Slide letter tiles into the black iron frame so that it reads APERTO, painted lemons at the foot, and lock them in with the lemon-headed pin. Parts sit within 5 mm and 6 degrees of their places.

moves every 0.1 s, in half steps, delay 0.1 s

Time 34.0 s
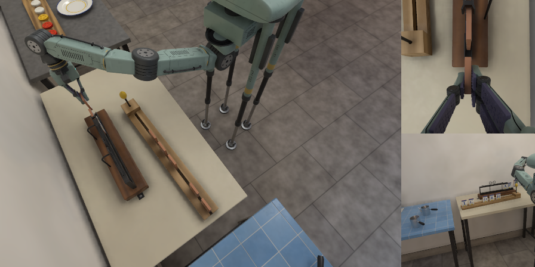C564 R372683383520594472418500443008e449640390

hold
hold
hold
R511506488
R521514476
R523520470
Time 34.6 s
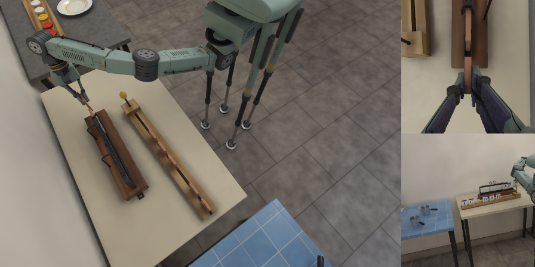C564 R373684381519594471417500444008e449640388

R518522476
R517518478
R519512475
R524504468
R526502465e528492476
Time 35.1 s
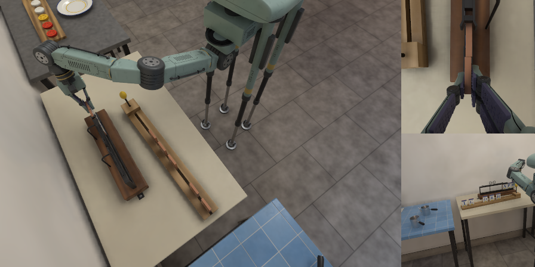C564 R378688374519594471417500444008e455642380

R527500463
R528500461
R522500467
R516500477
R508500488
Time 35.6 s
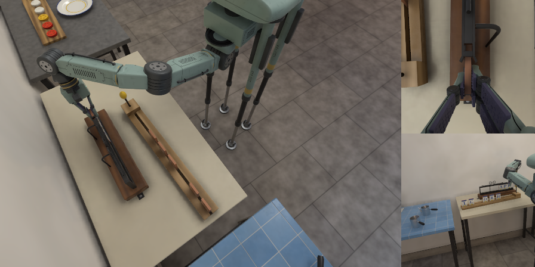C564 R384688366519594472418500443008e462641374

hold
R501500498
hold
R501500498500500500516
hold
R500500500
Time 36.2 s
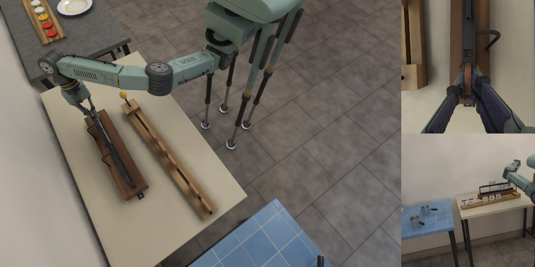C564 R385688364519594472418500443010e463641373

hold
hold
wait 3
R497482505
R494462513
R495440526e492470523
